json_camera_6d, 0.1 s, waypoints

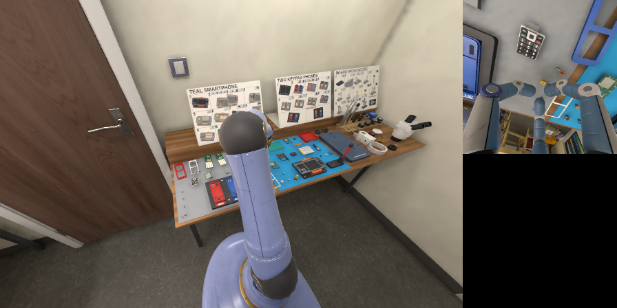R 131 96 783, 1 73 68, 98 -15 15, 16, tips 0 -16 133, 14 8 132, -14 8 133. Base. Camera 648, 0 -72 -69
{"arm": {"position": [0.131, 0.096, 0.783], "rotation": [-0.209, -0.667, 0.715, 0.978, -0.147, 0.149], "gripper": 0.016, "thumb": [0.000, -0.016, 0.133], "index": [0.014, 0.008, 0.132], "middle": [-0.014, 0.008, 0.133]}, "base": [0.000, 0.000, 0.000]}

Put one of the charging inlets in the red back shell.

{"arm": {"position": [0.137, 0.096, 0.785], "rotation": [-0.196, -0.673, 0.713, 0.981, -0.138, 0.139], "gripper": 0.017, "thumb": [0.000, -0.016, 0.132], "index": [0.014, 0.008, 0.132], "middle": [-0.013, 0.008, 0.133]}, "base": [0.000, 0.000, 0.000]}
